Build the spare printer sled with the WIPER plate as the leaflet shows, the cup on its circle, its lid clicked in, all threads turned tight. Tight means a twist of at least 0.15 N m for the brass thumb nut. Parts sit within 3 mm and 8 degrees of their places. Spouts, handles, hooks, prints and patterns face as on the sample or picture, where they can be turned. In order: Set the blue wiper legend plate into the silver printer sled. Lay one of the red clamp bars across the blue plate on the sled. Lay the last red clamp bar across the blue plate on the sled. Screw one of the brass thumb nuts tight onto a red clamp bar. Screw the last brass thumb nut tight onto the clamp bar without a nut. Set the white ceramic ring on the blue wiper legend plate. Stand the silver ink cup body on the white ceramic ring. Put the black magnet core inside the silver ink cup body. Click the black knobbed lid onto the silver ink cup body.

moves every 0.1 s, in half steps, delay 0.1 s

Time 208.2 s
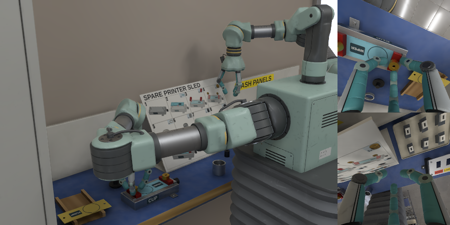C519 R565614650500600500599500483035t500475646i522512647m478513647e635553638 L472655527500600500500500400032t500524646i521488647m479488647e468596457

L503494499500508500500t500494500i495503500m505503500
L504496500500546500500t500497498i497502498m503502498
L502496501500592500500t500492496i491505495m509505495
L502496501500630500500t500488494i486508492m514508492
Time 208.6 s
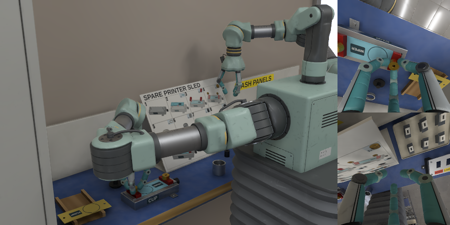C519 R565614650500600500599500483035t500475646i522512647m478513647e635553638 L472654527501600500496500400021t500518647i516490647m484491647e468596457

L502496501500650500500t500490496i489507494m511506494
L503496499502658501500t500490495i488508493m512506494
L504496500502662501500t500488494i486509491m514507492
L503496499502664501500t500487493i484510490m516508491
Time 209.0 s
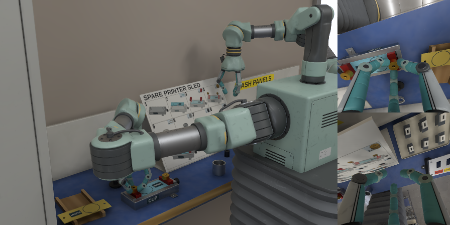C519 R565614650500600500599500483035t500475646i522512647m478513647e635553638 L472655527501600500427500432018t500517646i515491646m485492646e468595457

L503496499499664502500t500486493i483511490m516509490
L503494499499664502500
L504494500499664502500
L503494499500664500500m517508490
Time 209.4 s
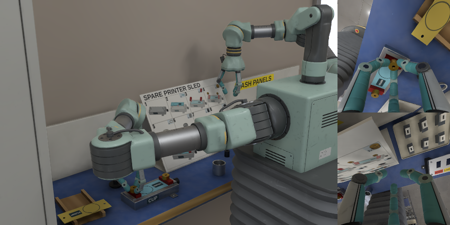C519 R565614650500600500599500483035t500475646i522512647m478513647e635553638 L472655527500600499400500508018t500516646i515491646m485492646e468595457

L503496499500664500500
L503496499500664500500
L503496499500662500500
L503494499500662500500
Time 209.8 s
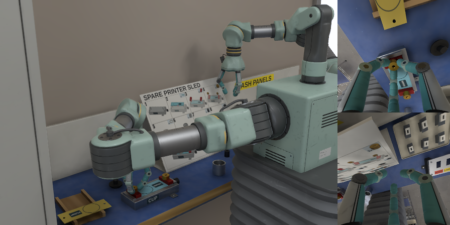C519 R565614650500600500599500483035t500475646i522512647m478513647e635553638 L472655527500600499431500572018t500516646i515491646m486492645e468595457

L503494499500664500500
L503496499500664500500
L502496501500664500500
L502496501500664500500
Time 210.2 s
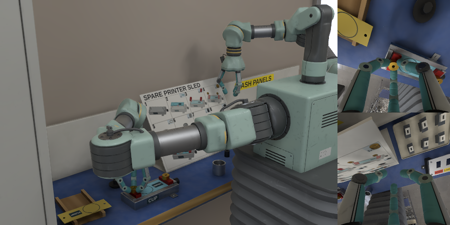C519 R565614650500600500599500483035t500475646i522512647m478513647e635553638 L472655527500600500506500600018t500516646i515491646m486492646e468595457

L502494501500664500500
L502496501500664500500e496492503
L502496501500664500500
L502496501500664500500
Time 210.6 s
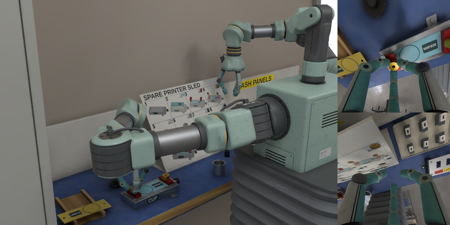C519 R565614650500600500599500483035t500475646i522512647m478513647e635553638 L472655527500600500578500563018t500516646i515491646m486492646e468594457

L502496501500664500500
L502496501500664500500
L502496501500656500500
L502496501500618500500i484512490m517507490
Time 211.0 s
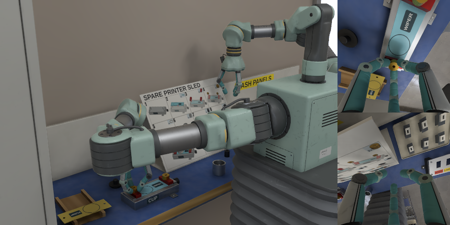C519 R565614650500600500599500483035t500475646i522512647m478513647e635553639 L472655527500600500599500485018t500516646i514491646m485492646e468593457

hold
hold
hold
hold
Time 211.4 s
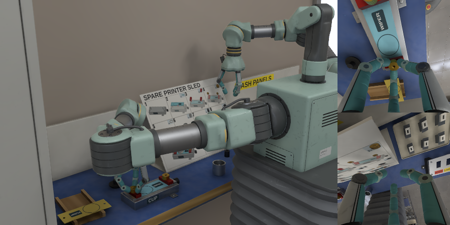C519 R565614650500600500599500483035t500475646i522512647m478513647e635553639 L472655527500600500579500439018t500517646i515492646m486492645e468593457

hold
Lt500490495i488508493m513505494
Lt500496498i496503498m504502498
Lt500501500i501500500m499500500
Lt500502500i502499500m498499500
Lt500503500i503498500m498498500
Lt500503500i504498500m497498500
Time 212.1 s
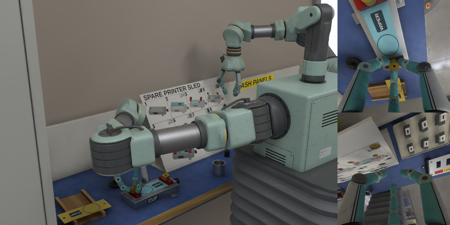C519 R565614650500600500599500483035t500475646i522512647m478513647e635553639 L472655527500600500579500438022t500519647i516491646m484491646e468593457

Lt500505500i504498500m496497500
hold
L504496497i502498501m497498501
hold
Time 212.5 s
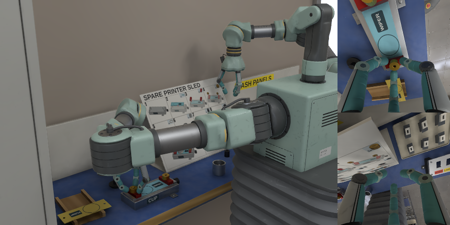C519 R565614650500600500599500483035t500475646i522512647m478513647e635553639 L472655528500600500579500438031t500524647i520489646m480489646e468593457

L504496497500494500500
L503496499500454500500
L503496499500410500500
L503494499500370500500
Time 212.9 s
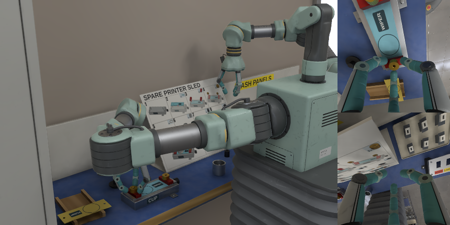C519 R565614650500600500599500483035t500475646i522512647m478513647e635553639 L472654527500600500587500451034t500525647i521487647m479488647e468593457

L504494500500350500500
L504494500500342500500
L504496500500338500500
L503498499500338500500
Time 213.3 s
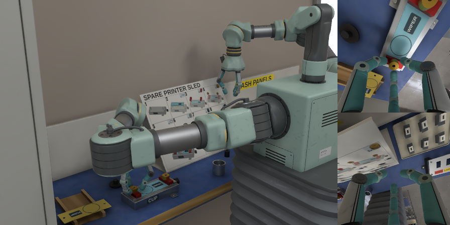C519 R565614650500600500599500483035t500475646i522512647m478513647e635553639 L472654527500600500599500516034t500525647i521487647m479488647e468594457

L503498499500336500500
L503498499500338500500
L503496499500336500500e497500505
L503496499499338502500
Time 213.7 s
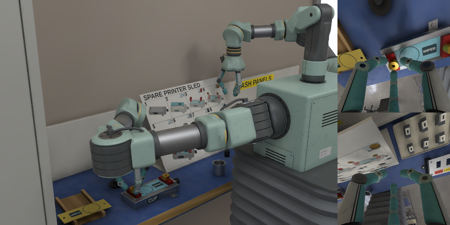C519 R565614650500600500599500483035t500475646i522512647m478513647e635553639 L472654527500600500547500588034t500525647i521487647m479488647e468594457

L503496499499336502500
L503498499499336502500
L503498499500336500500
L503498499500338500500
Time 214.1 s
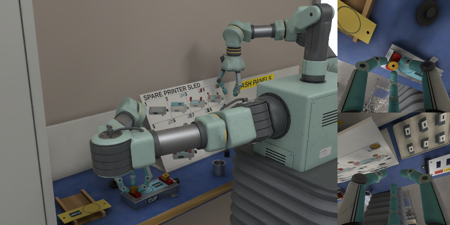C519 R565614650500600500599500483035t500475646i522512647m478513647e635553639 L472654527500600500476500597034t500525647i521487647m479488647e468594457

L503496499500338500500
L503496499500338500500
L503496499500336500500
L503498499500336500500
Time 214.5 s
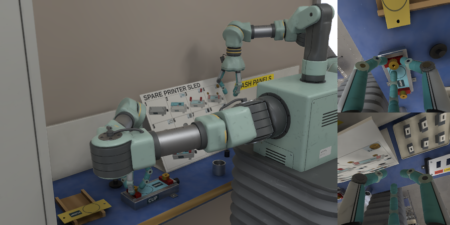C519 R565614650500600500599500483035t500475646i522512647m478513647e635553639 L472654527500600500413500549034t500525647i521487647m479488647e468595457

L503498499500336500500e496502507
L503498499499336502500
L503498499500338500500
L503496499500338500500
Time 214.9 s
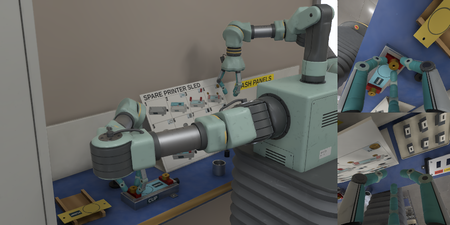C519 R565614650500600500599500483035t500475646i522512647m478513647e635553638 L472654527500600500405500469034t500525647i521487647m479488647e468595457

L503498499500338500500
L503500499500336500500
L502500501500344500500
L503500499500382500500
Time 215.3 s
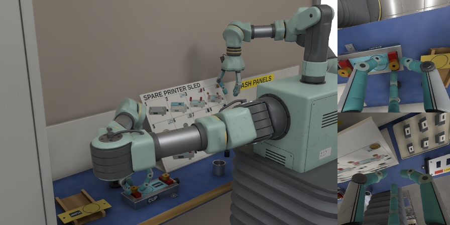C519 R565614650500600500599500483035t500475646i522512647m478513647e635553638 L472654527500600500468500405034t500525647i521487647m479488647e468596457

L503498499500428500500
hold
hold
hold
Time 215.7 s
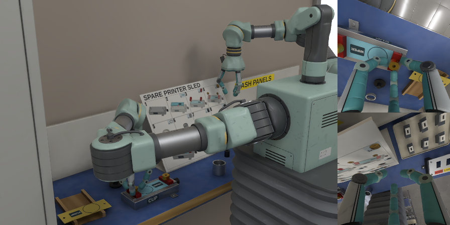C519 R565614650500600500599500483035t500475646i522512647m478513647e635553638 L472655527500600500498500400034t500525647i521487647m479488647e469596457

hold
Lt500496500i496503500m504502500
Lt500495500i495503500
L504496500t500495500i495503500m505503500
Lt500495500i495503500m505503500
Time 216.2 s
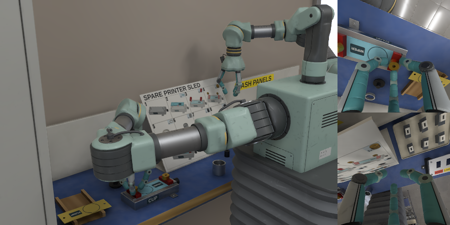C519 R565614650500600500599500483035t500475646i522512647m478513647e635553638 L472655527500600500499500400028t500522647i519489647m481489647e469596457

Lt500495500m504503500
Lt500495498i493504497m507504497
Lt500488494i484509490m516509490
Lt500484491i479512486m521512486
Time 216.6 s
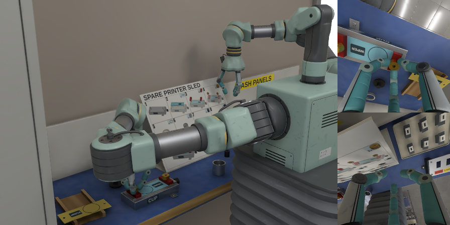C519 R565614650500600500599500483035t500475646i522512647m478513647e635553638 L472654527500600500499500400019t500518647i515492647m484491647e468596457

L503496499t500486493i482510489m518511489
hold
L503494499500506500500t500486493i482510489m518511489
L503494499500546500500
L503496499500590500500
L503496499500630500500
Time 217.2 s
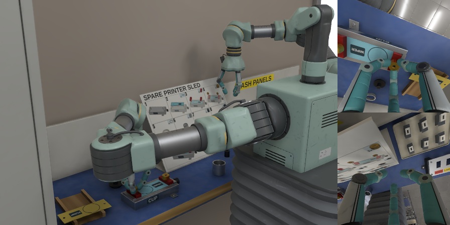C519 R565614650500600500599500483035t500475646i522512647m478513647e635553638 L472655527500600500495500400017t500517646i514492646m485491646e468596457

L503496499500650500500
L502496501500658500500
L502496501500662500500t500484491i480512487m520513486
L502496501502664501500
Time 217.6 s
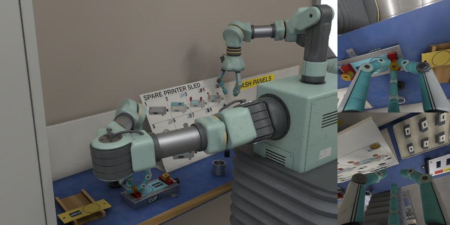C519 R565614650500600500599500483035t500475646i522512647m478513647e635553638 L472655527501600500426500433017t500517646i513492646m485492646e468596457

L502496501502664501500m521512486
L502494501502664501500t500483491i480513486m522512486e497494505
L502494501502664501500t500482490i479515485m524513484
L504494502500664500500t500481490m525511484
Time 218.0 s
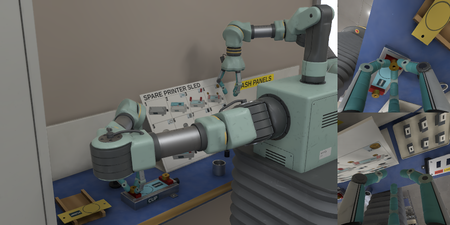C519 R565614650500600500599500483035t500475646i522512647m478513647e635553638 L472655527500600500400500509017t500517646i511489646m484495646e468595457

L504496502500664500500i481520485m526508484
L504496502502664501500i483522485m527506484
L504494502502660501500
L504494500502634501500i486525486m528503485
